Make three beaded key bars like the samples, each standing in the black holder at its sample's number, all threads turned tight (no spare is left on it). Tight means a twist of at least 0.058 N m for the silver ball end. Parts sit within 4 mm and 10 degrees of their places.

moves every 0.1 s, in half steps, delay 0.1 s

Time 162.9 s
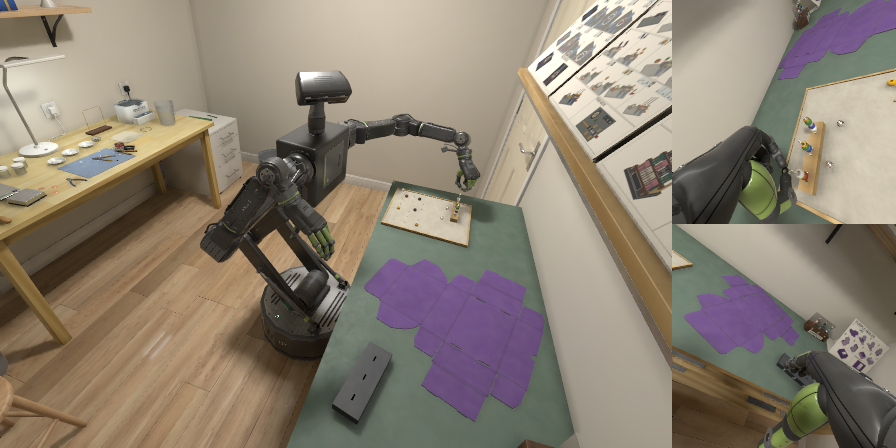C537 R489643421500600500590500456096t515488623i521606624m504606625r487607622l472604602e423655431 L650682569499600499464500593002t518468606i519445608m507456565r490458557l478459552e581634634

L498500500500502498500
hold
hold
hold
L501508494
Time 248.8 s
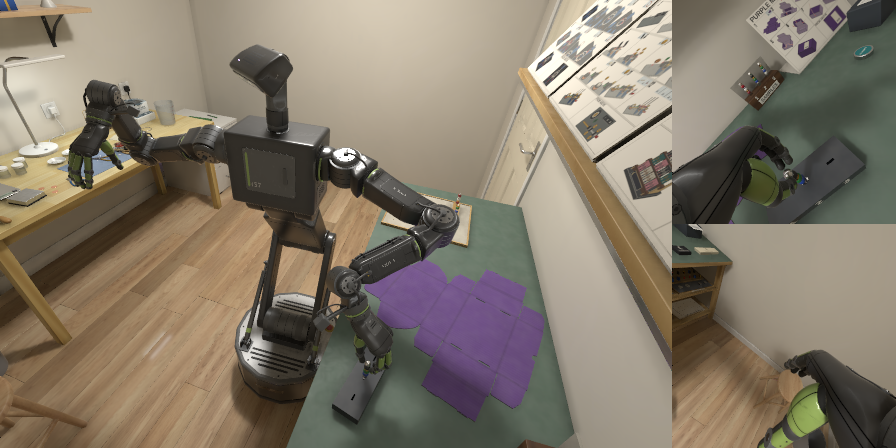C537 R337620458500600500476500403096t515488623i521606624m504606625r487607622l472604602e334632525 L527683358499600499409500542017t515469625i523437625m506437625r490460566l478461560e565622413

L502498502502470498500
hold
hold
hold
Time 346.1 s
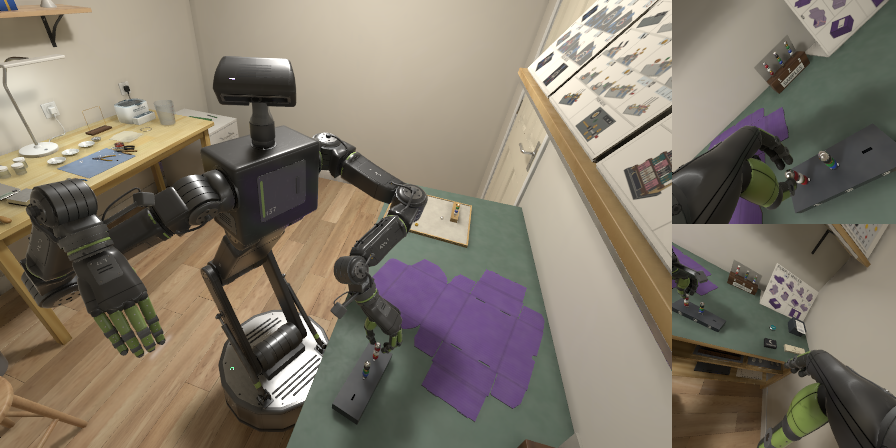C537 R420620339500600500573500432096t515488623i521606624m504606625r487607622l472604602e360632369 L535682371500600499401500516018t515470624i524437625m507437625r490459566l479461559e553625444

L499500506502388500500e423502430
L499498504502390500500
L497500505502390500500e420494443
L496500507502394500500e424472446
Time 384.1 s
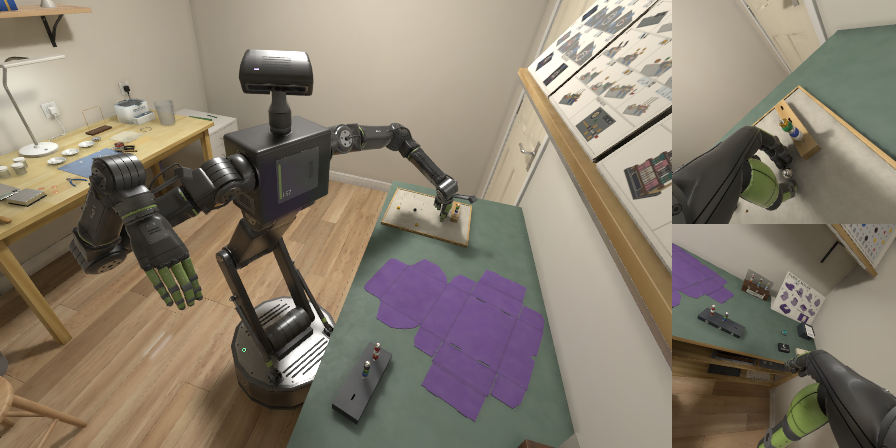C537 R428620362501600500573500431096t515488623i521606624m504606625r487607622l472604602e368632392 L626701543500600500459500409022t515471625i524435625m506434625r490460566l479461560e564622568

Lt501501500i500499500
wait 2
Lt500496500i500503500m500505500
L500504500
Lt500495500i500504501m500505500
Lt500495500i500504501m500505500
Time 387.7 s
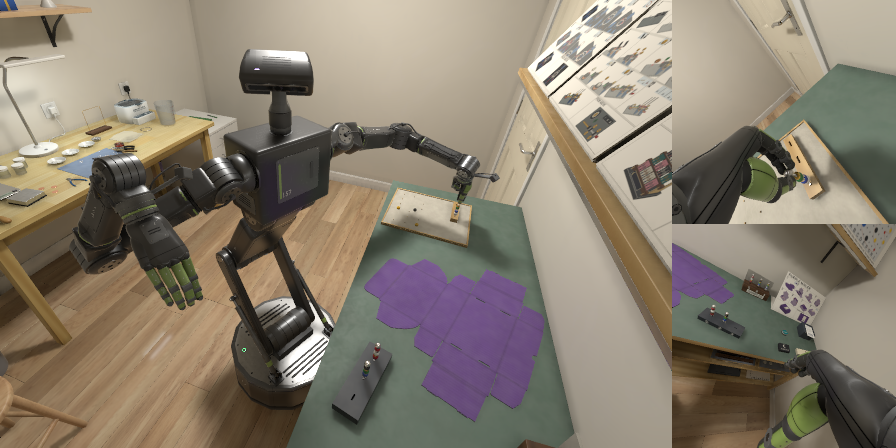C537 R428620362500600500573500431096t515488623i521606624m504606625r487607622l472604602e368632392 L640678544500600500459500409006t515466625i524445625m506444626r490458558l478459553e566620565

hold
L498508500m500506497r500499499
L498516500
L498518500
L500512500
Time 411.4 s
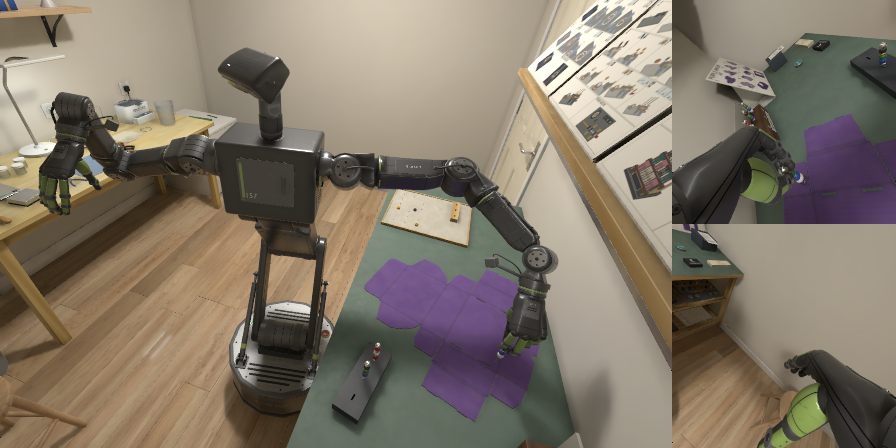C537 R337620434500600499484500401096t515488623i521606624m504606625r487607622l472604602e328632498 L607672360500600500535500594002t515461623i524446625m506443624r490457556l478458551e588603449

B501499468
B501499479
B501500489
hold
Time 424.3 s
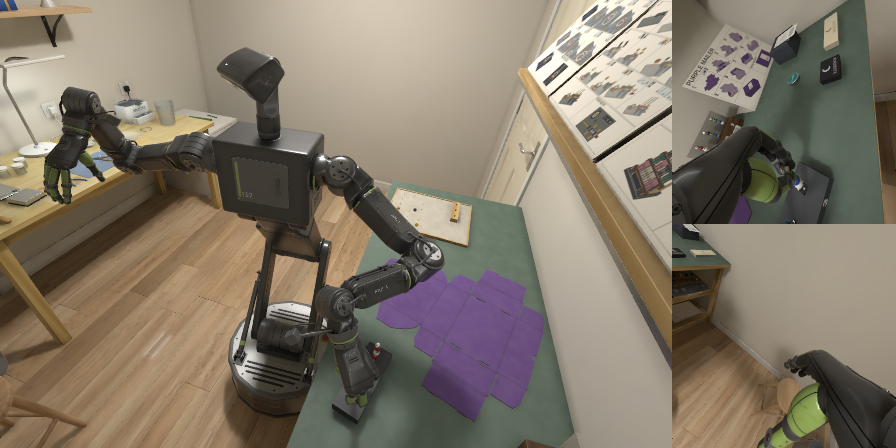C537 R335620440500600500478500402096t515488623i521606624m504606625r487607622l472604602e330632507 L516681341506599508459495591003t515463624i524446625m506444625r490457557l478459551e564639408

L504500511490500506500
L506502511489500506500
L506502510491500504500
L503500505495500503500
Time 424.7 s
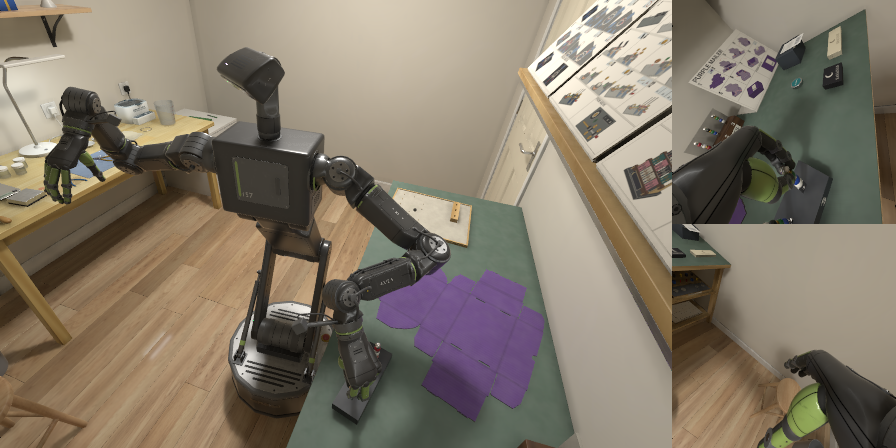C537 R335620440500600500478500402096t515488623i521606624m504606625r487607622l472604602e330632507 L517682343502600501459500591003t515463624i524446625m506444625r490457557l478459551e568638412

hold
hold
hold
hold
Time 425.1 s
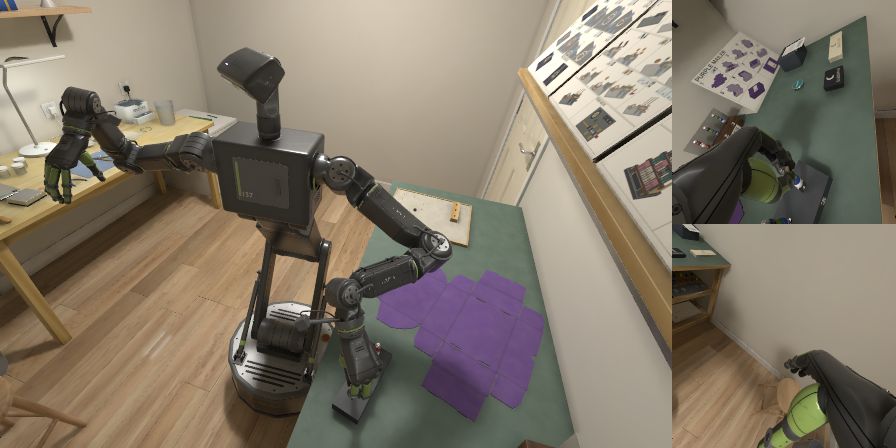C537 R335620440500600500478500402096t515488623i521606624m504606625r487607622l472604602e330632507 L517682343502600500459500591003t515463624i524446625m506444625r490457557l478459551e568638413

L506502511493500505500
L510506521486502509500
L512508521488502508500
L509510514
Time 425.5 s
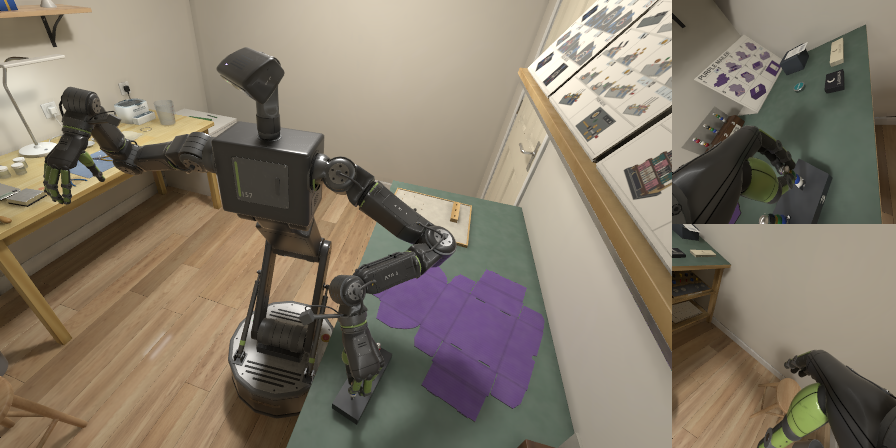C537 R335620440500600500478500402096t515488623i521606624m504606625r487607622l472604602e330632507 L519683346497600493460505591003t515463624i524446625m506444625r490457557l478459551e572635418

L505508503507500497500
L503508497515500495500
L501504496511500496500
L500500500
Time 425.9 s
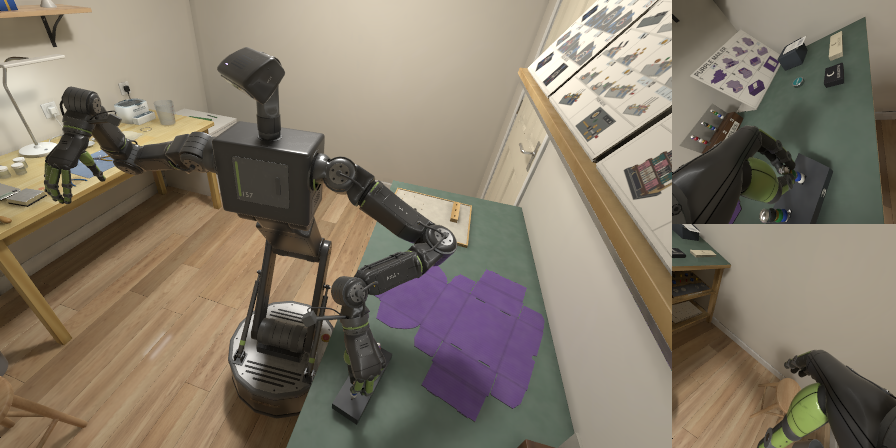C537 R335620440500600500478500402096t515488623i521606624m504606625r487607622l472604602e330632507 L519685346499600500460500592003t515463624i524446625m506444625r490457557l478459551e571636417

L502496502500500498500
hold
hold
L500500500
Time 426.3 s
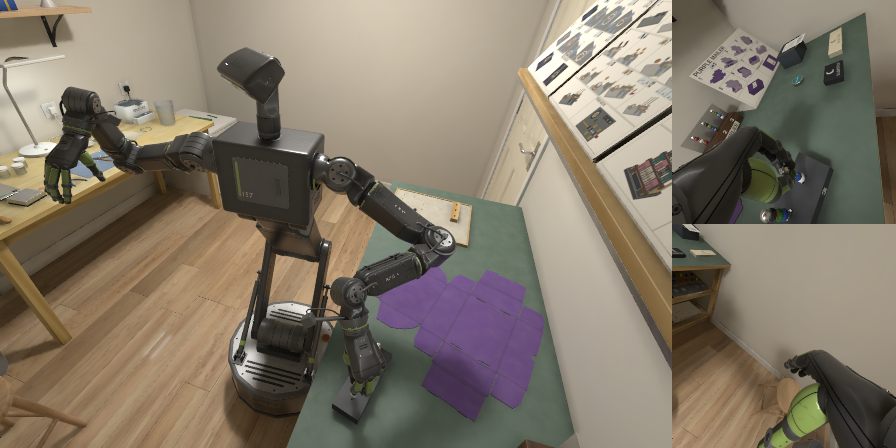C537 R335620440500600500478500402096t515488623i521606624m504606625r487607622l472604602e330632507 L519685346500600500460500592003t515463624i524446625m506444625r490457557l478459551e571636416

Lt500495499m500503499
Lt500498500i500501500m500501500
Lt500501500i500499500m500499500
Lt500503500i500497500m500497500
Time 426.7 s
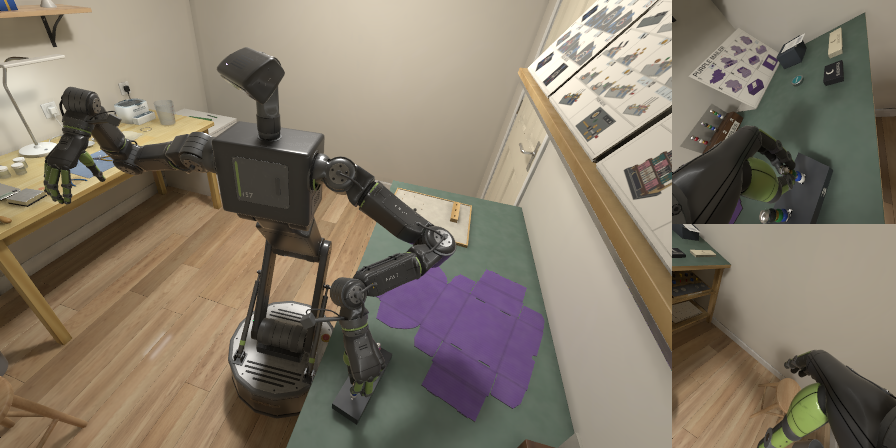C537 R335620440500600500478500402096t515488623i521606624m504606625r487607622l472604602e330632507 L519685346500600500460500592004t514464624i525446625m506443625r490457557l478459551e571636416

Lt500505500i500495500m500495500
Lt500506500i500491500m500494500r500500503l500501502
Lt501503500i500493500m500496500r500500504l501502506
Li499496500r500501504l500502505
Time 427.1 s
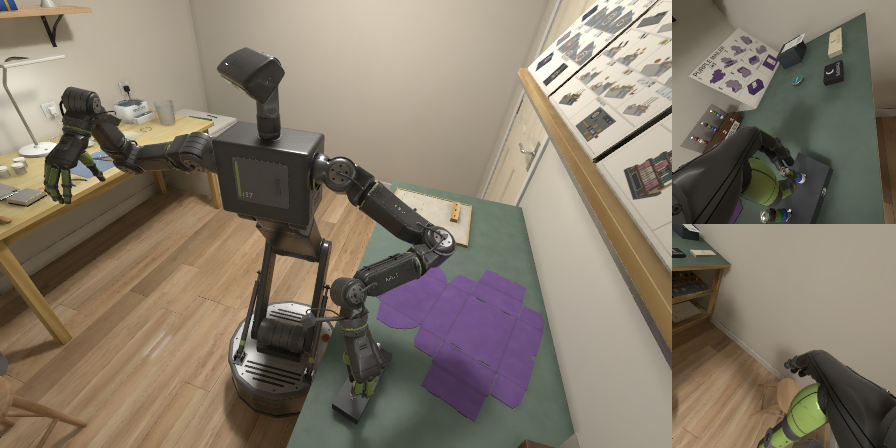C537 R335620440500600500478500402096t515488623i521606624m504606625r487607622l472604602e330632507 L519685346500600500460500592017t515469624i524437625m506437625r490457559l479460554e571636416

L502498500500494500500m501500500r500500503l500501502
L502496500500466502500r500503504l500500502
L502496500500436502500r500502504e455534461
L500494500500420500500r500501503
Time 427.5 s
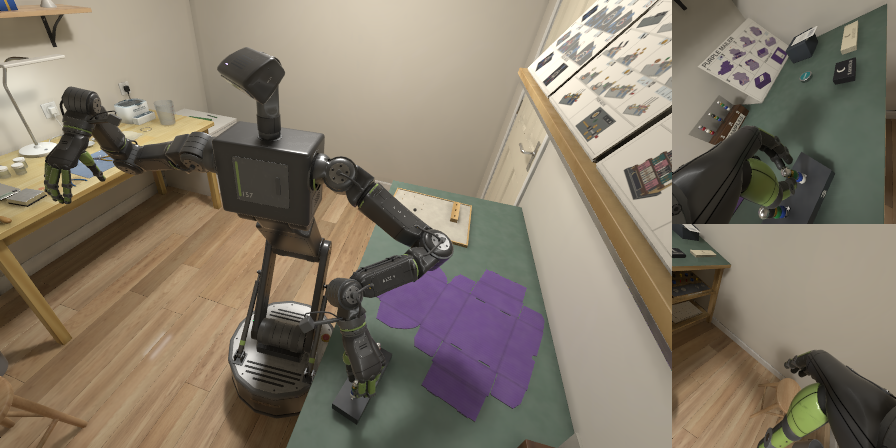C537 R335620440500600500478500402096t515488623i521606624m504606625r487607622l472604602e330632507 L519685346499600500439500580018t515469624i524436625m507437625r490460564l478461558e567640413

L500492500500420500500l501500502
L500492502500432500500r500500501e457496452
L500494502500444500500e482442445
L502492500500450500500e488418444
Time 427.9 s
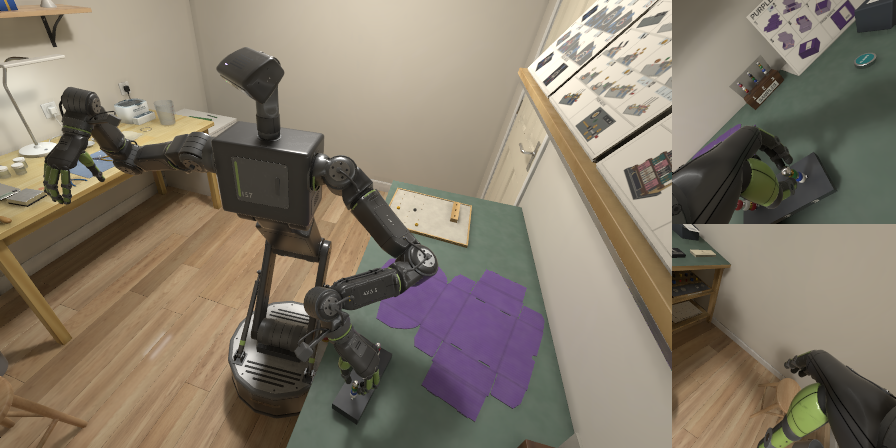C537 R334620440500600500478500402096t515488623i521606624m504606625r487607622l472604602e330632507 L519683346500600500409500540018t515469624i524436625m507437625r490460566l479461559e558639402

L506494501500464500500e490440463
L506496501500482500500
hold
hold
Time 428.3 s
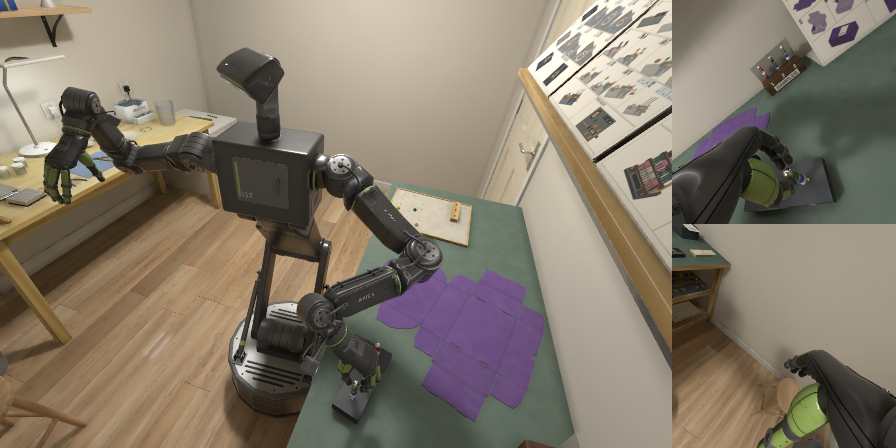C537 R334620440500600500478500402096t515488623i521606624m504606625r487607622l472604602e330632507 L519683346500600500403500524018t515469624i524436625m507437625r490460566l479461560e557632397

Lt500499500m500501500
Lt500495500i500504500m500505500
hold
Li500505500
Lt500494498i500503499m499503499
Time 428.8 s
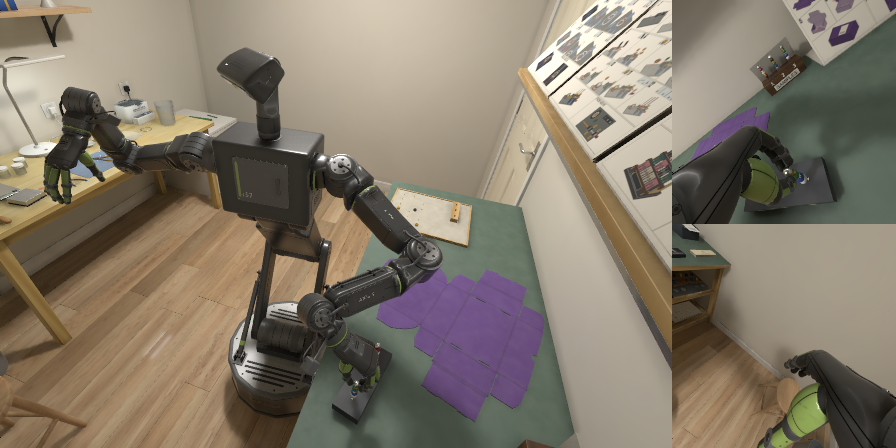C537 R334620440500600500478500402096t515488623i521606624m504606625r487607622l472604602e330632507 L519683346500600500403500524010t515466625i524440625m507441625r490460566l479461560e557632397

Lt501485495i499506498m499507497r500500497l500500498
Lt502481493i498507497m499508496
L500498500500530500500t502485494r500500497l501500497
L502498500500576500500t502486495i499508498r500500497
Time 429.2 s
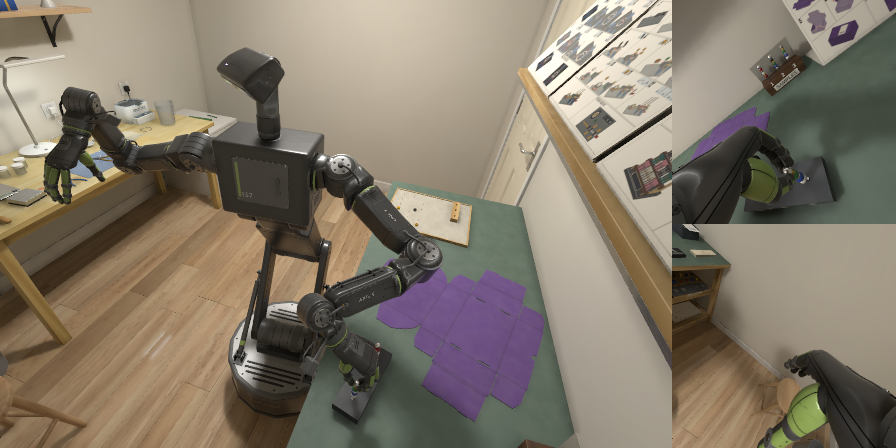C537 R334620440500600500478500402096t515488623i521606624m504606625r487607622l472604602e330632507 L519683346500600500405500532006t516462623i523440625m506442624r490460563l479461557e558631398

L503498503500606500500t501487495m500507497r500500497l501499498
L503498503500616500500t500485495i499509497r500500497l500500498e575454570
L502498502500618498500t500486495i498508497r500500497l500500498
L500498502502618500500t499487496i498507497m500506498l500500498
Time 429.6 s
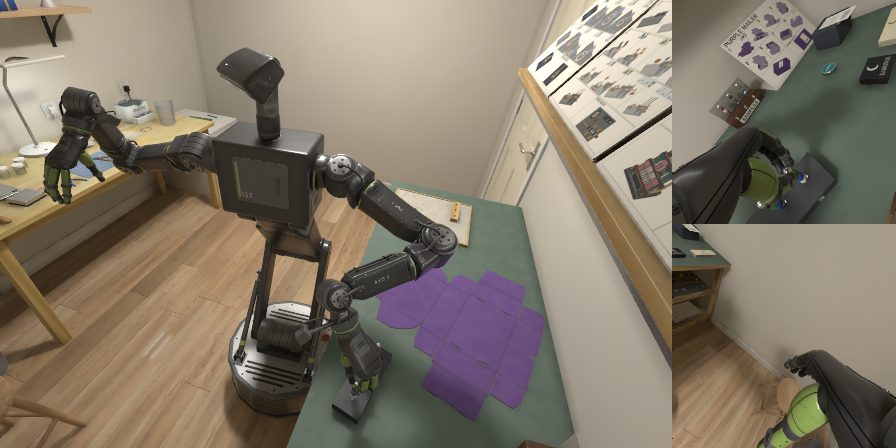C537 R335620440500600500478500402096t515488623i521606624m504606625r487607622l472604602e330632507 L519683346500600500458500591005t516463624i524441625m506443624r490460560l479461554e572623412

L500498502502608500500t499489496i499506498m500505498r500499497l500499498
L500498500500592502500t499490496i499505498m500504498l500499498
L500500502500584502500t499491497m500503498
L502500502500576500500t499492498i499504499r500499499l500499499
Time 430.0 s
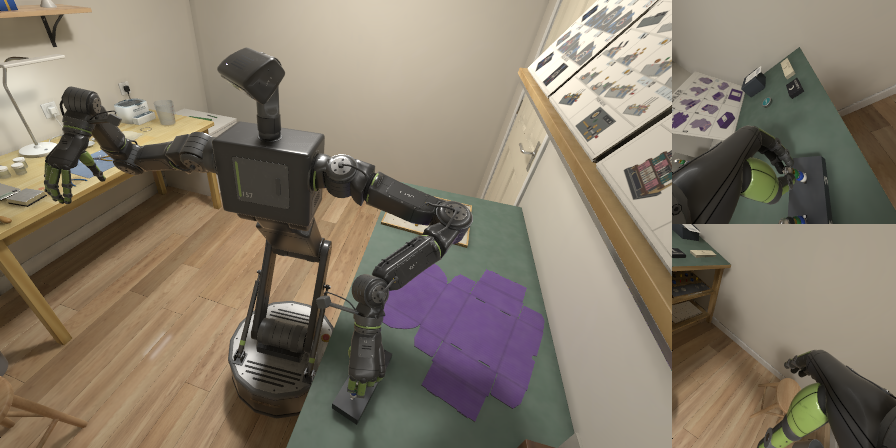C537 R335620440500600500478500402096t515488623i521606624m504606625r487607622l472604602e330632507 L519683347500600501528499596006t515463624i524441625m506443624r490459557l478459552e579617422

L502500500500570500500t500490497i499505499m500504499l500499499
L500500498500568502500t500488496i499506498m500505498r499499499
L500500500500568502500t500489496r499499499
L500500500500570500500t500491497i499505498m500504498r500498499
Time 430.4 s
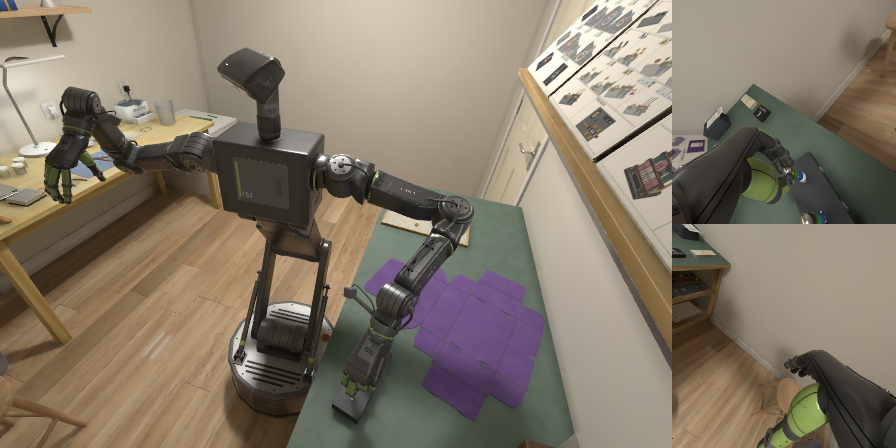C537 R335620440500600500478500402096t515488623i521606624m504606625r487607622l472604602e330632507 L519683346500600500566500575006t515463624i524441625m506442625r490458556l478458551e579617422

L500500502500572500500
L500500502500576500500m501504499r500499500e478510460
L500500502502592500500t500492497
L500498502502608498500t500491497
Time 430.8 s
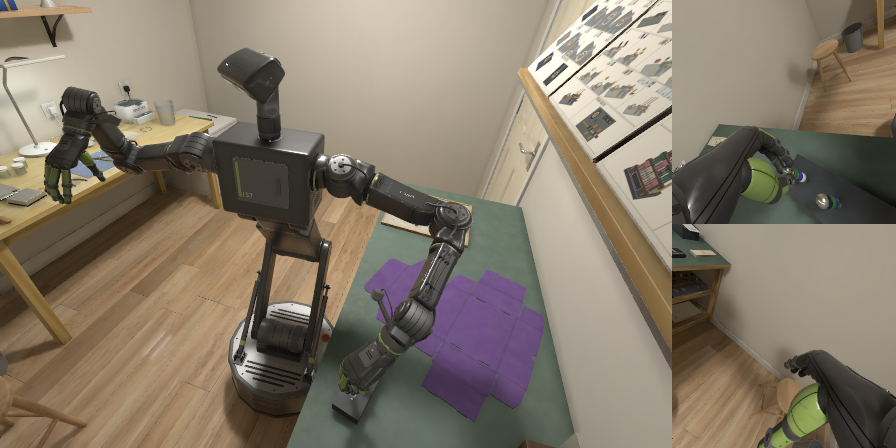C537 R335620440500600500478500402096t515488623i521606624m504606625r487607622l472604602e330632507 L519683346500600500595500530006t515463624i524441625m506442625r490457556l478458551e575619414

L498500502500616500500
L500500502500618500500
L500500502500616498500
L500498502500608498500e423502432
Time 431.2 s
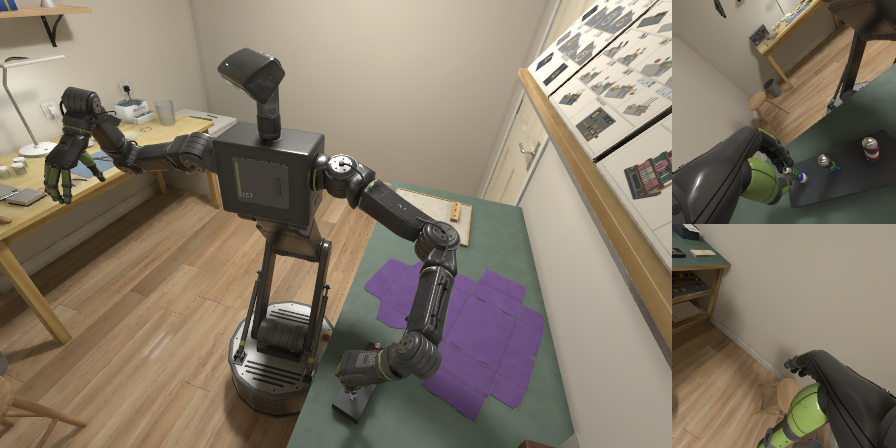C537 R335620440500600500478500402096t515488623i521606624m504606625r487607622l472604602e330632507 L519683346499600499580500440007t515464624i524442625m507443625r490457556l478458551e560625398

L500498502502570498500
hold
hold
L501498504498500498500t500491497i499503499m499503499
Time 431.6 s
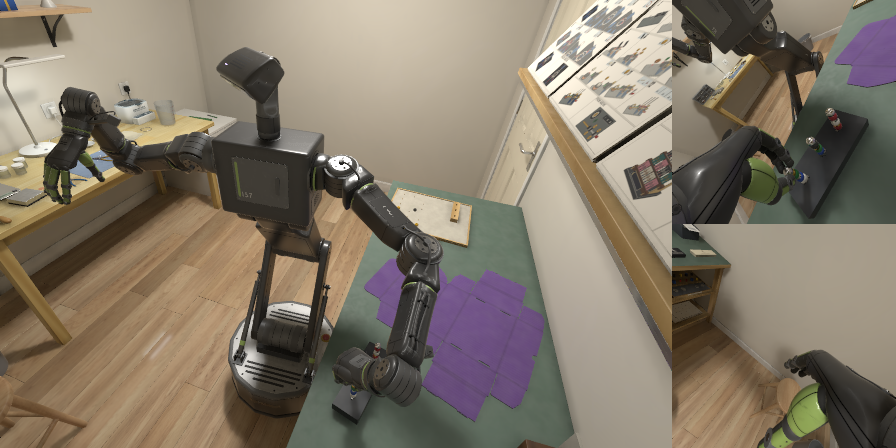C537 R335620440500600500478500402096t515488623i521606624m504606625r487607622l472604602e330632507 L519683346499600501558501419007t515464624i524442625m507443625r490457556l478458551e554624393

hold
L502498502
L502500502500492498500t500493498i500502499m500502499
L502498500498452498500t500498500i500501500m500501500
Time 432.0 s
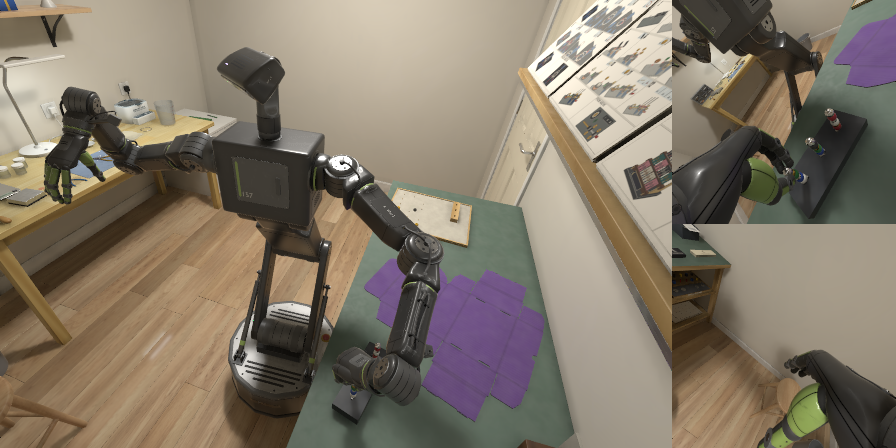C537 R335620440500600500478500402096t515488623i521606624m504606625r487607622l472604602e330632507 L519683346500600500559501419007t515464624i523441625m506443625r490457556l478458551e554624393

L502498500498410500500t500501500i500499500m500499500
L502498502498390502500t500503500i500497500m500497500e577490568
L503498503498384502500t500503500i500497500m500497500
L502498502500382502500m500497500
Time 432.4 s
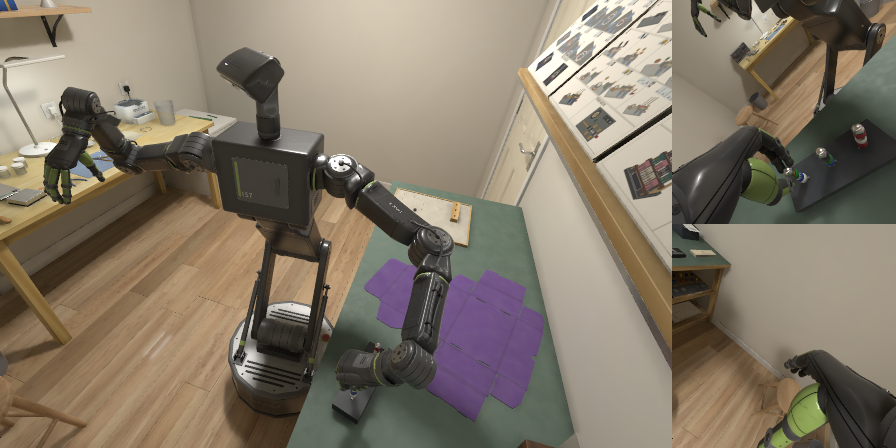C537 R335620440500600500478500402096t515488623i521606624m504606625r487607622l472604602e330632507 L519683346501600500595499469012t515467624i524439625m506441625r490457556l478458551e568622406

L500498500500384502500m500497500r500501502l500501501
L498498500498402502500t500501500r500502503l500501504
L498498502498420502500i500499500r500503504l500501503
L500498502498428500500r500501505l501501505
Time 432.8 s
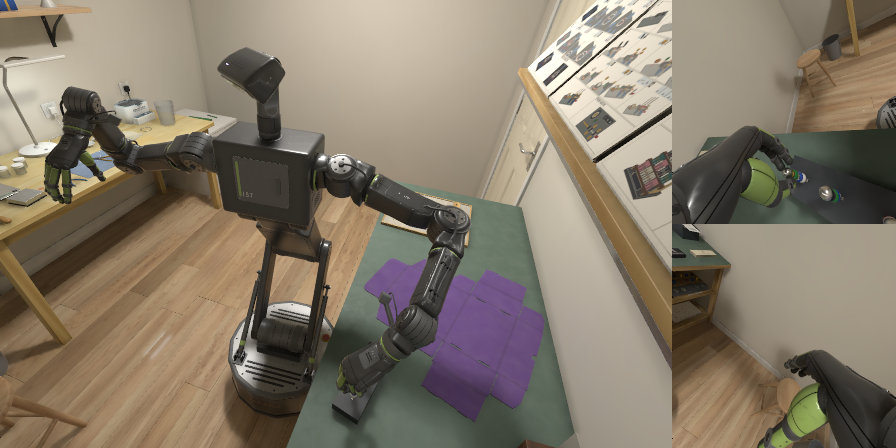C537 R335620440500600500478500402096t515488623i521606624m504606625r487607622l472604602e330632507 L519683346500600501589499545016t515469624i524438625m506438625r490458558l478459553e578618419

L500498500498430500500r500501504l501501504
L500498500498432502500t500501500l501501504
L500498500500434502500r500500502l500500502
L500498500500430500500m500499500r500500502l500500502
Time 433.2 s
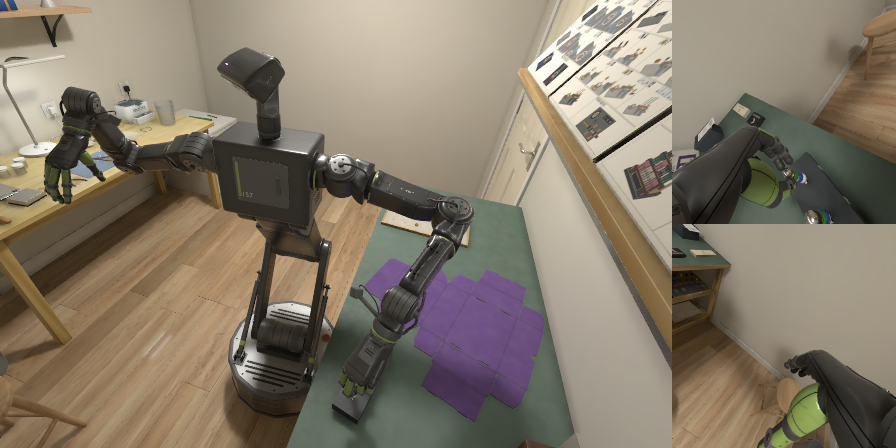C537 R335620440500600500478500402096t515488623i521606624m504606625r487607622l472604602e330632507 L519683346500600501552499585017t514469624i524437625m506437625r490460563l479461559e580616423

L500498500498424500500r500500502
L500498498498420502500r500500502
L501496496498410502500
L502498498500398500500e464530443
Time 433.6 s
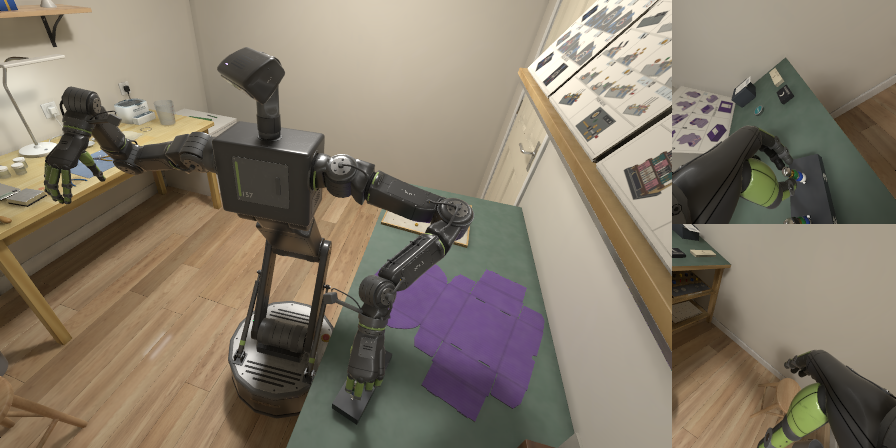C537 R335620440500600500478500402096t515488623i521606624m504606625r487607622l472604602e330632507 L519683346500600500504500600018t514470624i524437625m506436625r490460566l478461560e577619419

L502498498500388500500
L502498498498382500500
L500500500500382500500
L500500502502384500500e425534430
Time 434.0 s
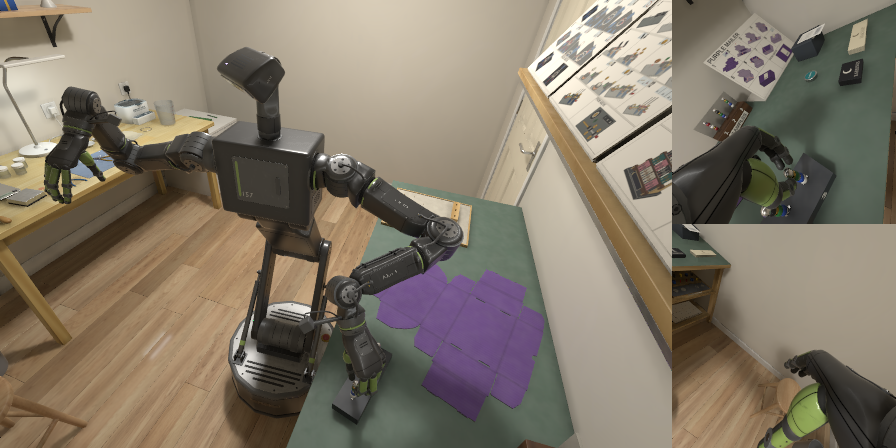C537 R335620440500600500478500402096t515488623i521606624m504606625r487607622l472604602e330632507 L519683346499600499422500563018t514470624i524437625m506436625r490460566l478461560e565628404

L501500504502406498500e439510443
L502498502502450498500
hold
hold
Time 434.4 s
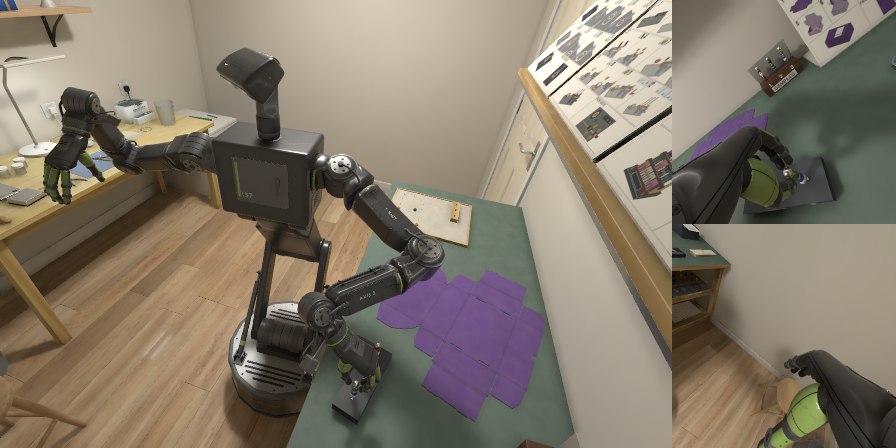C537 R334620440500600500478500402096t515488623i521606624m504606625r487607622l472604602e330632507 L519683346500600500403500524018t514470624i524437625m506436625r490460566l478461560e557630397

hold
Lt501495500i500503500m500505500
hold
Li500504500
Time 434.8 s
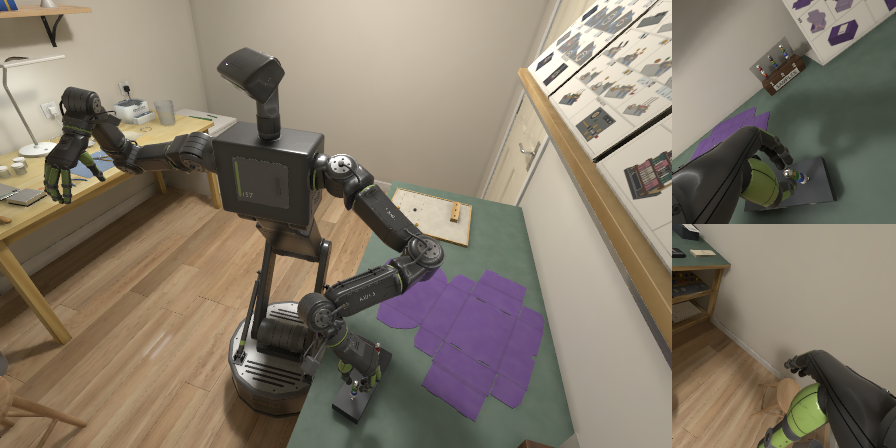C537 R335620440500600500478500402096t515488623i521606624m504606625r487607622l472604602e330632507 L519683346500600500403500525013t515467624i524439625m506439625r490460566l478461560e557630397

Lt500497499i500501500m500501499
Lt501489496i499504498m500505497r500500498l501500498
Lt502480493i498508497m500509496r500500497
L502498500500522500500t502479491i498511496m500510495r500500497l501500497
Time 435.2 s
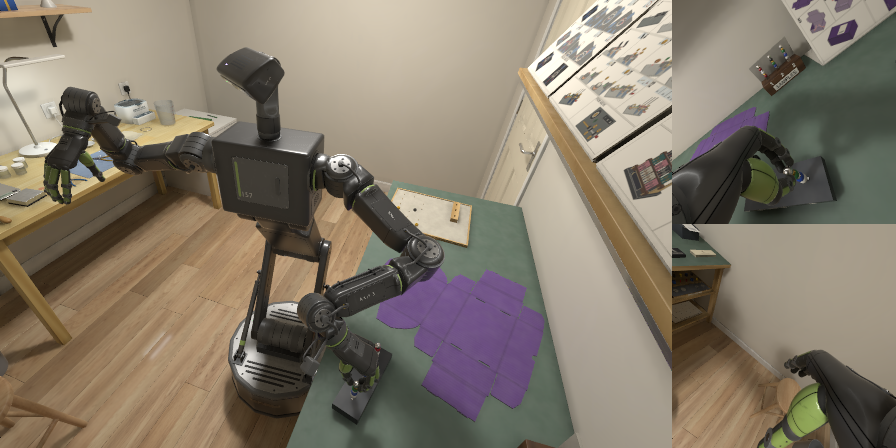C537 R334620440500600500478500402096t515488623i521606624m504606625r487607622l472604602e330632507 L519683346500600500403500525006t515463623i523440625m506443624r490460564l479461558e557630397

L502500500500566500500t503477490i498512495m500510495r500500497
L504500501500600500500t502485494i499510497m500506497r500500497l501500497
L503498503500614500500m499506498r500500497e575460570
L502500502500616500500t501484494i498510497r500500497l500500498
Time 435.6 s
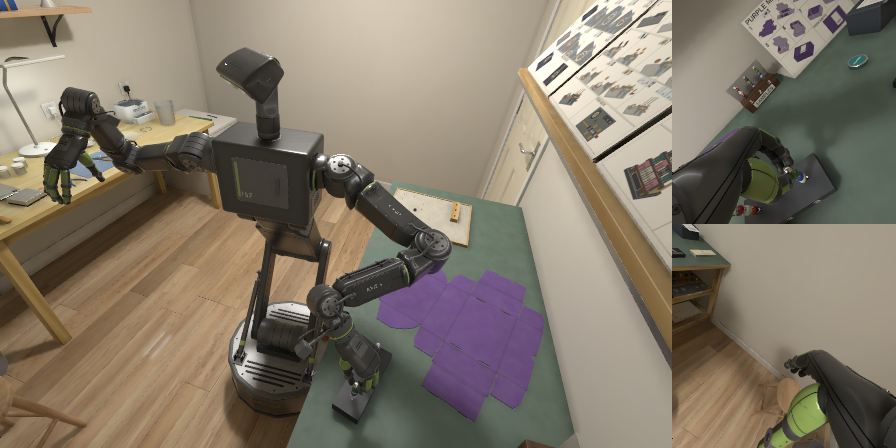C537 R334620440500600500478500402096t515488623i521606624m504606625r487607622l472604602e330632507 L519683346500600501436499577005t516462623i524440625m506443624r490460561l480461555e568624407

L502500502500618500500t501482493i497511496m499508497r500499497l500500498
L502500502500610500500t501484494m500507497l500500498
L500500502500596500500t500486495i498510497m500505498r500499498l500499498
L500500502500584500500t500487496i498509497
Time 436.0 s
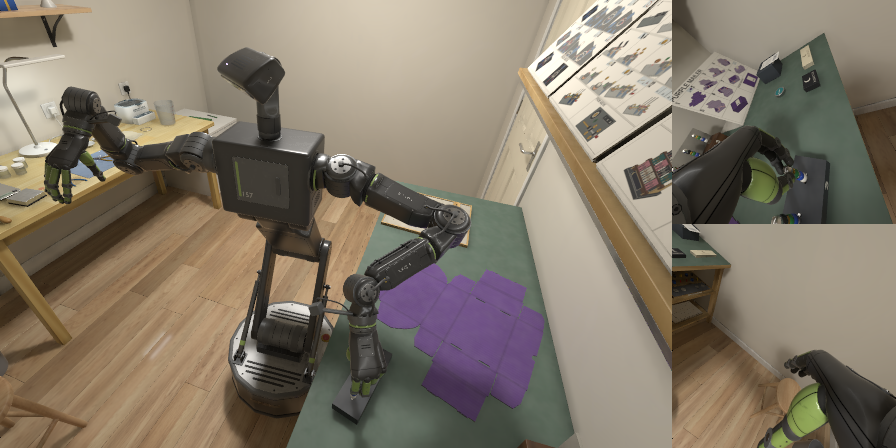C537 R335620440500600500478500402096t515488623i521606624m504606625r487607622l472604602e330632507 L519683346501600501502499600005t516462623i524440625m505444624r491459558l479460553e578617420

L502502500500578502500t500488496m500504499r499499499l500499499
L502502500500572502500t500489496i499508497m501503499r499499499l500499499
L502502500500566500500t500490497i499506498
L500502500502566500500t499492497m501502499r500499499l500499499
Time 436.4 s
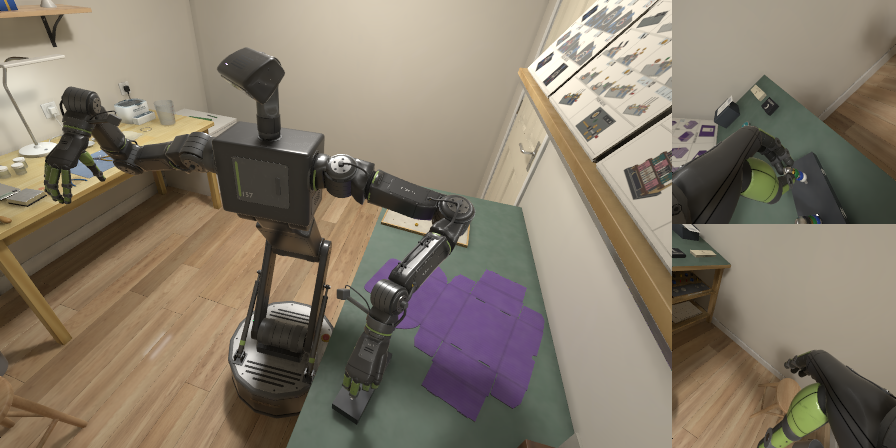C537 R335620440500600500478500402096t515488623i521606624m504606625r487607622l472604602e330632507 L519683346501600500560500580005t516463624i524441625m506444624r490458556l478459551e580616423

L500500500502570500500i499505498
L500500500502572500500t499493497m500502499e486506472
L500500500500574500500t500492497i499506498r500499500
L500500500500588500500t501490497i498506498m500503499
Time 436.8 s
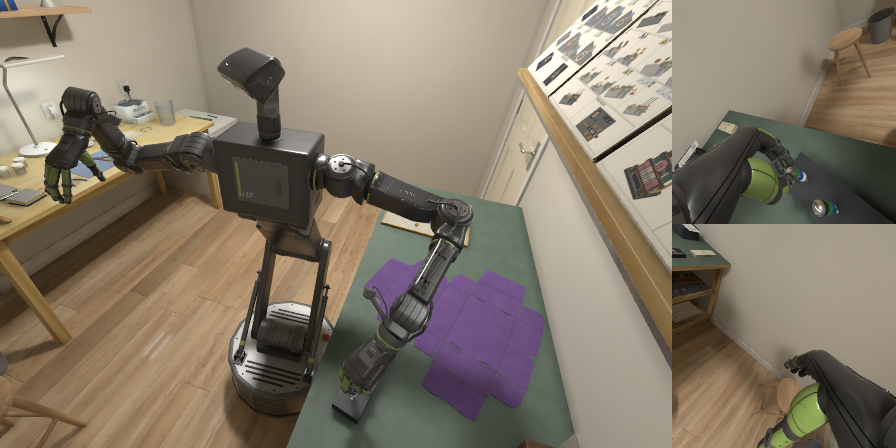C537 R335620440500600500478500402096t515488623i521606624m504606625r487607622l472604602e330632507 L519683346501600500588499547006t515463624i524441625m506443624r490458556l478458551e577617418

L500500502502606500500t501485495i498508497m500505498
L500500500502614500500i498509497
L500500500500616500500e427516414
L500500502500618498500
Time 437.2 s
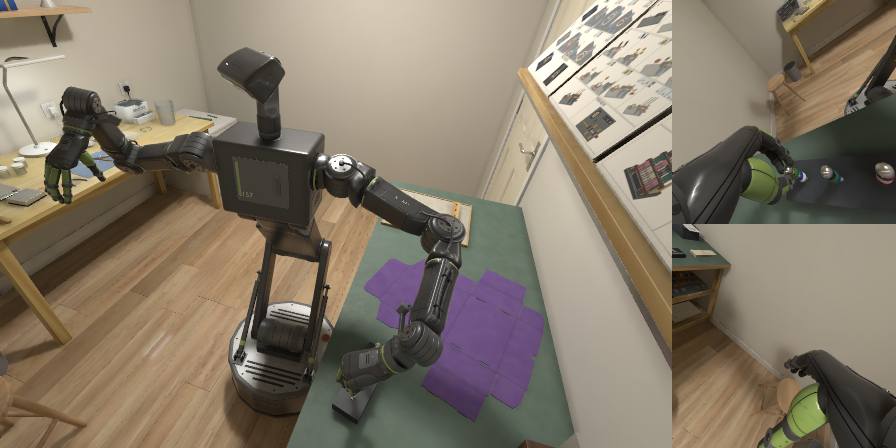C537 R335620440500600500478500402096t515488623i521606624m504606625r487607622l472604602e330632507 L519683346499600500593501462005t515463623i524441625m506444624r490457556l478458551e565622402

L502498502500614498500t501487495i498508497
L502498502500578498500
Lt501488496i498507498m500504499
L503498503500506498500
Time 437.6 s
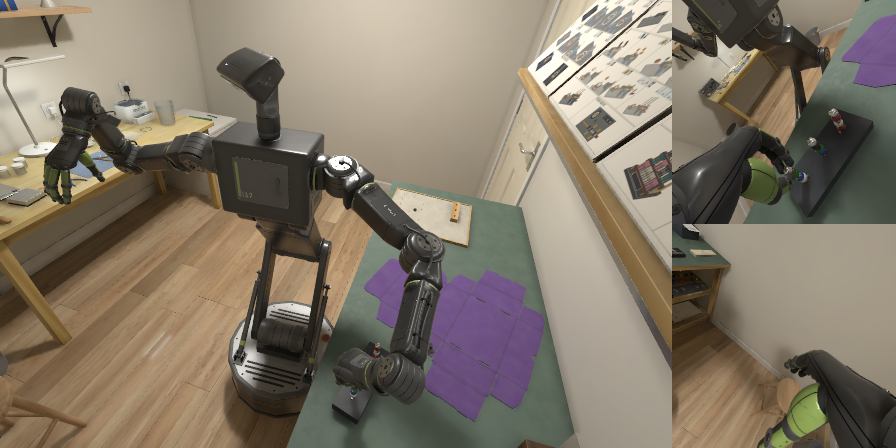C537 R334620440500600500478500402096t515488623i521606624m504606625r487607622l472604602e330632507 L519683346499600500558501419006t515463623i524441625m506444624r490457556l478458551e554623393

Lt501492498i499506498m500502499
Lt501493498i499506498m500501499
L502500500500498498500t500495498i499505498
L502500500498462498500t500497499i499502499m500501500
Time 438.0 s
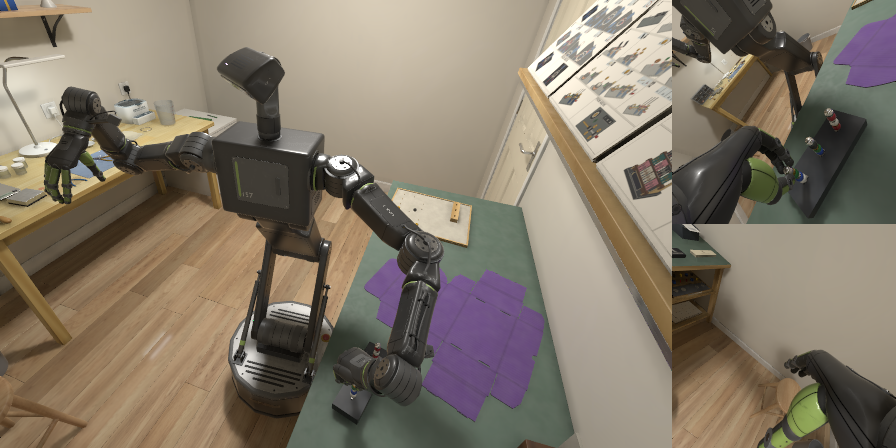C537 R335620440500600500478500402096t515488623i521606624m504606625r487607622l472604602e330632507 L519683346499600500558501419007t515464624i524441625m506443624r490457556l478458551e554623392

L502500502498416500500t500500499i500499500m500500501e561494548
L503500505498390502500t500502500i500497500m500497500
L503498503500384502500t501503500i500496500m500496500
L502498502500382502500
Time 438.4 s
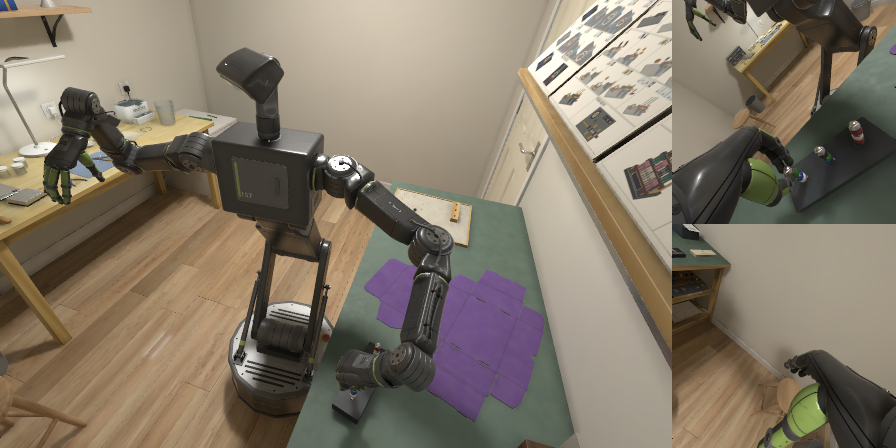C537 R335620440500600500478500402096t515488623i521606624m504606625r487607622l472604602e330632507 L519683346501600500597499475012t515466624i524438625m506440625r490457556l478458551e567622405

L500498502498382502500i500499500m500497500r500501502l500501501
L498496502498396502500t500501500i500501500
L498496502497414503500l500501501
L498498500498424502500t500502500r500500502l501501505
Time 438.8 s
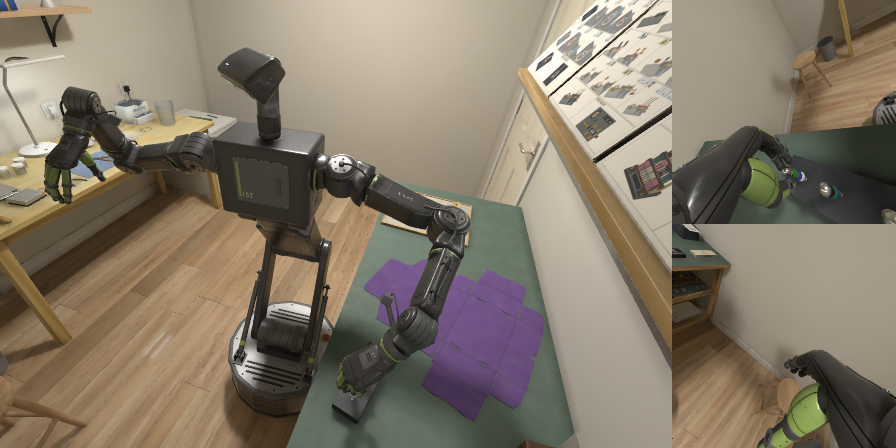C537 R335620440500600500478500402096t515488623i521606624m504606625r487607622l472604602e330632507 L519683346501600501591499542015t515468624i524437625m506438625r490458558l478459552e578618419

L500498500498428500500t500502501i500500501r500502507l501501505
L500498500500430502500l501501503
L500498502500432502500m500499500l500500502
L500498500500432500500r500500502l500500502
